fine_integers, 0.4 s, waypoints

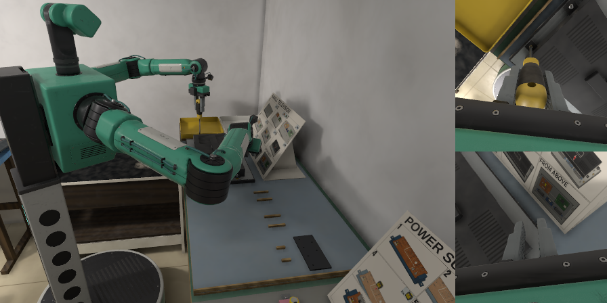R 587 -348 138, 62 36 -70, 50 -87 0, 18. L 638 79 200, 1 0 -100, 7 -100 1, 33. Base. Camera -192 -1115 684, 58 68 -45, 77 -64 3
58694,-34801,13779,-26289,-7024,-11060,1801,63825,7896,20019,31347,1146,115,3260,0,0,0

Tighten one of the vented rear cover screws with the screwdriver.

58712,-34793,13793,-26291,-7025,-11061,1801,63706,7768,19724,28051,-13966,-13,0,2,-1,-1
